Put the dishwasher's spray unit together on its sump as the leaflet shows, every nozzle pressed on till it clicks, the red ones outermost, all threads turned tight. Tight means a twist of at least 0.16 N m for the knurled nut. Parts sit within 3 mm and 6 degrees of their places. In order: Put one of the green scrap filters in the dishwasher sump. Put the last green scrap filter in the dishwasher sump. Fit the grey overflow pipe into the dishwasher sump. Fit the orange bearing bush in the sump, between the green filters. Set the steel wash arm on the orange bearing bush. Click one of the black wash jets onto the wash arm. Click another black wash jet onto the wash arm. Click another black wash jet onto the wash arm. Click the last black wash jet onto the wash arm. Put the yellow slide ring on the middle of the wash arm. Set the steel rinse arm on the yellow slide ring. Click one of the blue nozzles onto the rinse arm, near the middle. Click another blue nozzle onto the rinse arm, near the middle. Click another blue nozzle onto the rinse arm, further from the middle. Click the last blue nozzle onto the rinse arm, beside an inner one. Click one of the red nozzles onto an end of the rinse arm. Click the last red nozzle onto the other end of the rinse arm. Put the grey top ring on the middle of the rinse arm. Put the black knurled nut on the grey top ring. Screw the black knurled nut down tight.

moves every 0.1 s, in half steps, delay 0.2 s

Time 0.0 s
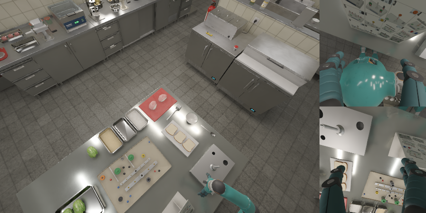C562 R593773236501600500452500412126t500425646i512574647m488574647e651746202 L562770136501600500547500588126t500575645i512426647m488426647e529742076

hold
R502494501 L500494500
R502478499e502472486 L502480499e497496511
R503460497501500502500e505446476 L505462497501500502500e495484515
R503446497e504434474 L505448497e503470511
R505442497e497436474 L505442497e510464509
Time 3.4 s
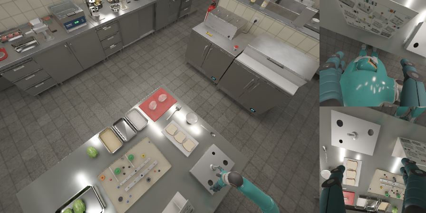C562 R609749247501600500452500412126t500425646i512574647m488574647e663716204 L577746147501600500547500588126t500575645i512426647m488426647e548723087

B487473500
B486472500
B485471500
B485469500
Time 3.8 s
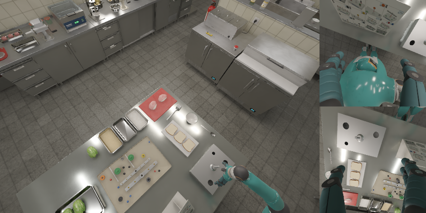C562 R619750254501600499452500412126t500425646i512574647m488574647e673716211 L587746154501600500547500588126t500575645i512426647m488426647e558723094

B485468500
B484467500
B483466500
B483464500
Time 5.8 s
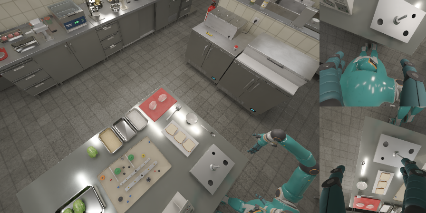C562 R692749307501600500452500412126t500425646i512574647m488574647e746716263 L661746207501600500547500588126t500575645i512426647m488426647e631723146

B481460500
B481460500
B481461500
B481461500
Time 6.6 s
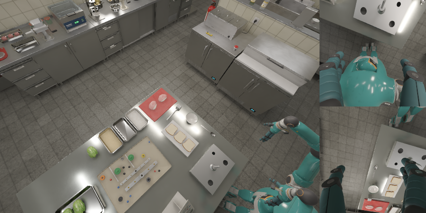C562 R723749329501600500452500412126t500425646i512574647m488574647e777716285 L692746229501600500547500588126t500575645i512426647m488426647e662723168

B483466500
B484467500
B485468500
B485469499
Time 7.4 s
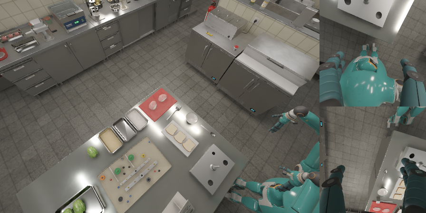C562 R749749348501600500452500412126t500425646i512574647m488574647e803716304 L717746248501600500547500588126t500575645i512426647m488426647e688723187

B489476500
B489477500
B490479500
B490481500
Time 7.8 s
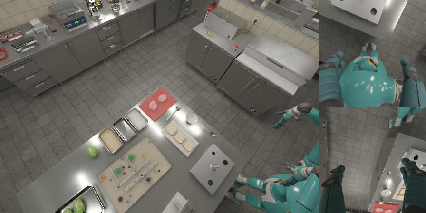C562 R758749355501600500452500412126t500425646i512574647m488574647e813716311 L727746255501600500548500588126t500575645i512426647m488426647e698723194

B491483500
B492484500
B494486500
B494488500
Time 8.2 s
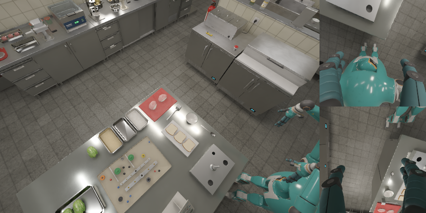C562 R766749360501600500452500412126t500425646i512574647m488574647e820716317 L734746260501600500548500588126t500575645i512426647m488426647e706723200

B495490500
B496491500
B497493500
B497495500
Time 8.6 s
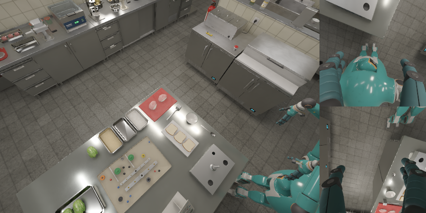C562 R770749363501600499452500412126t500425646i512574647m488574647e825716320 L739746263501600500548500588126t500575645i512426647m488426647e710723203

B498497500
hold
B500499501
B499497504
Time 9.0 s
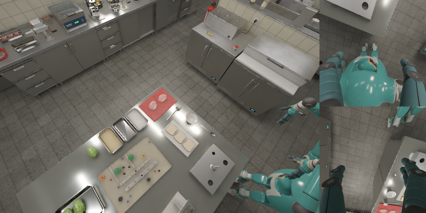C562 R772749364501600499452500412126t500425646i512574647m488574647e827716322 L741746264501600500548500588126t500575645i512426647m488426647e713723205

B499494509
B498491513
B497489516
B496487519
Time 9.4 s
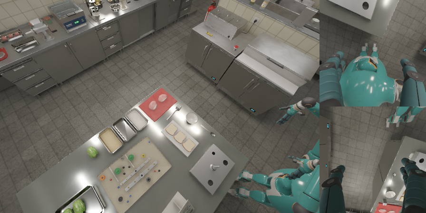C562 R770749365501600500454500411126t500425646i512574647m488574647e827716323 L741746264501600500546500589126t500575645i512426647m488426647e714723205

B496485523
B495483527
B495480530
B494478533
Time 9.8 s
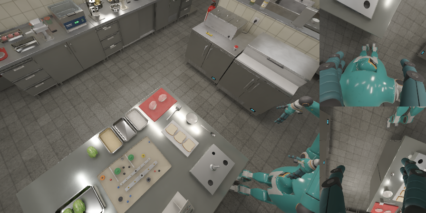C562 R766749367501600500459500409126t500425646i512574647m488574647e825716329 L742746265501600500540500592126t500575645i512426647m488426647e718723204

B494476536
B493474540
B493472543
B493471545
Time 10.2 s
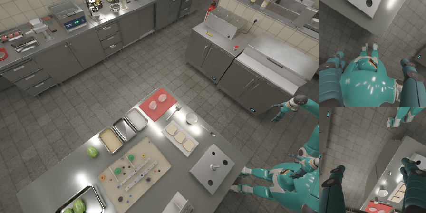C562 R757749370501600500469500405126t500425646i512574647m488574647e820716337 L745746266501600500531500595126t500575645i512426647m488426647e727723203

B493469547
B492467550
B491466552
B491464554
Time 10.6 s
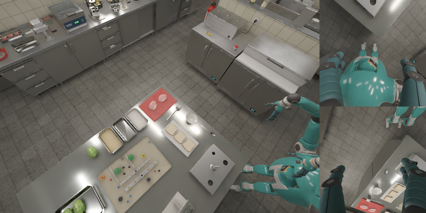C562 R745749373501600500482500402126t500425646i512574647m488574647e812716349 L747746268501600500517500599126t500575645i512426647m488426647e738723203

B491463556
B491462557
B491461558
B491460560
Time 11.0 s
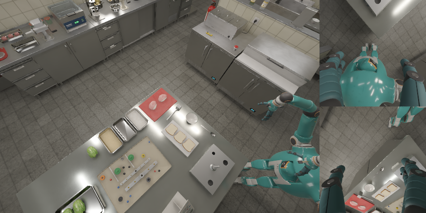C562 R731749374501600500499500400126t500425646i512574647m488574647e801716361 L750746271501600500501500600126t500575645i512426647m488426647e752723205

B491460561
B491460561
B491460561
B490459562
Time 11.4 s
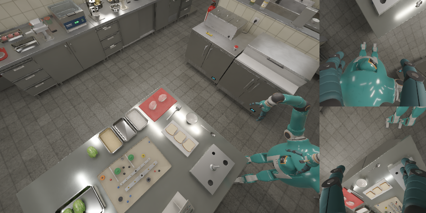C562 R715749372501600500517500401126t500425646i512574647m488574647e787716372 L753746274500600500483500598126t500575645i512426647m488426647e766723209

B490459562
B490459562
B491459562
B491460561
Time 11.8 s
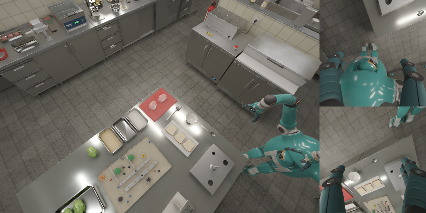C562 R700749367501600501535500406126t500425646i512574647m488574647e770716380 L755746278500600501465500593126t500575645i512426647m488426647e780723217

B491460560
B491461559
B491462558
B491463556
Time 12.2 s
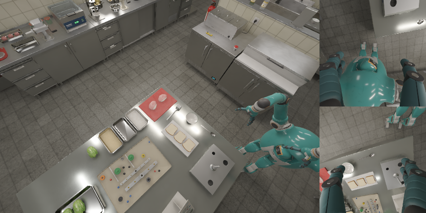C562 R686749360501600501552500414126t500425646i512574647m488574647e752716386 L756746282500600501448500585126t500575645i512426647m488426647e792723227

B491464554
B492466552
B492467550
B492469548
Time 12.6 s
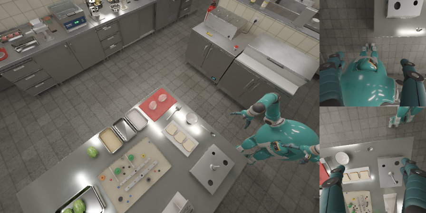C562 R675749352501600501564500423126t500425646i512574647m488574647e735716387 L756746286500600501436500577126t500575645i512426647m488426647e801723238

B493470545
B493472542
B493474540
B494476537
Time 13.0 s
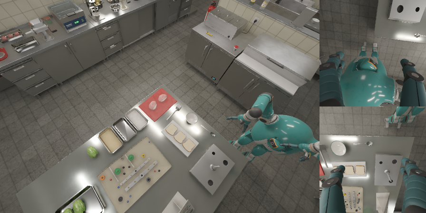C562 R665749342501600501575500434126t500425646i512574647m488574647e720716387 L756746290500600501424500565126t500575645i512426647m488426647e808723248

B494478534
B495480530
B495482527
B496485524
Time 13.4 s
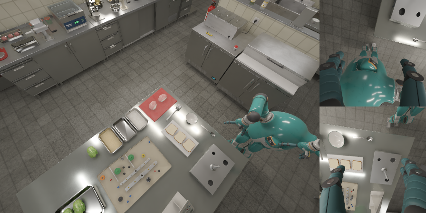C562 R660749334501600501582500443126t500425646i512574647m488574647e709716385 L756746292500600501418500557126t500575645i512426647m488426647e811723257

B496487520
B497489516
B498492513
B499494509
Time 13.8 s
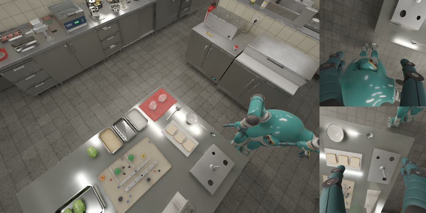C562 R657749329501600501586500448126t500425646i512574647m488574647e702716383 L755746294500600501414500551126t500575645i512426647m488426647e813723262

B499496505
hold
hold
B500499500
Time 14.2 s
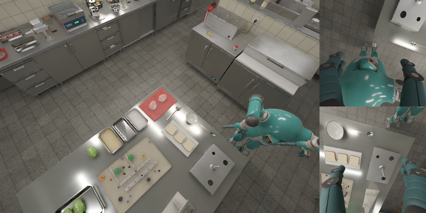C562 R656749327501600501587500451126t500425646i512574647m488574647e699716382 L755746294500600501413500549126t500575645i512426647m488426647e814723265

B499497500
B499496500
B499495500
B498494500
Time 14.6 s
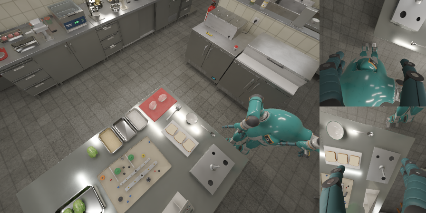C562 R655749328500600501587500451126t500425646i512574647m488574647e699716382 L755746294500600501413500549126t500575645i512426647m488426647e814723265

B498493500
B498492500
B498491500
B498489500
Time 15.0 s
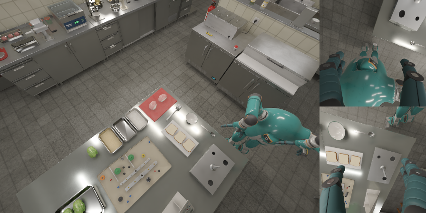C562 R653749330500600501587500451126t500425646i512574647m488574647e697716384 L753746296500600501413500549126t500575645i512426647m488426647e812723267

B498488500
B497488500
B496487500
B496486500
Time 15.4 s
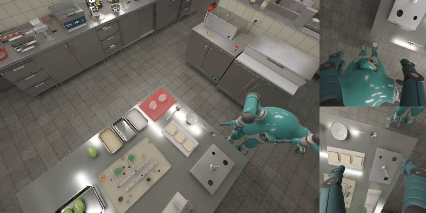C562 R649749333500600501587500450126t500425646i512574647m488574647e693716387 L749746300500600501413500549126t500575645i512426647m488426647e808723270

B497485500
B497484500
B496483500
B495482500
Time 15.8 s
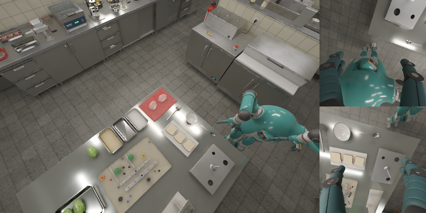C562 R645749338500600501587500450126t500425646i512574647m488574647e689716391 L744746304500600501413500549126t500575645i512426647m488426647e804723274

B495480500
B495479500
B495479500
B495478500
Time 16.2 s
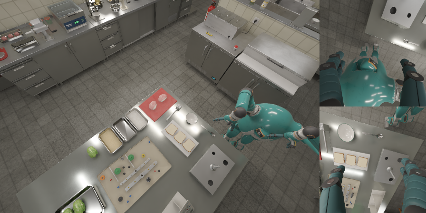C562 R640749342500600501587500450126t500425646i512574647m488574647e683716397 L739746309500600501413500549126t500575645i512426647m488426647e798723280

B495477500
B495476500
B494476500
B494475499
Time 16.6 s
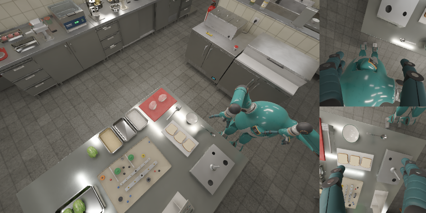C562 R632749350500600501587500450126t500425646i512574647m488574647e676716403 L731746316500600501413500549126t500575645i512426647m488426647e791723286

B494474499
B493473500
B493472500
B493471500
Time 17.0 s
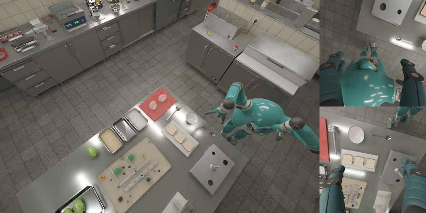C562 R623749358500600501587500450126t500425646i512574647m488574647e668716411 L722746324500600501413500549126t500575645i512426647m488426647e782723294

B493470500
B493469500
B493469500
B493469500
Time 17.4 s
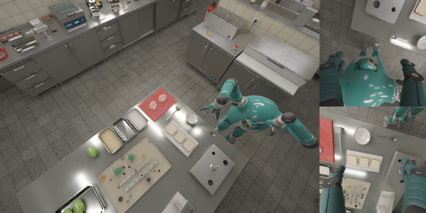C562 R614749367500600501587500450126t500425646i512574647m488574647e658716420 L713746333500600501413500549126t500575645i512426647m488426647e773723303

B492468500
B492467500
B492466500
B492466499
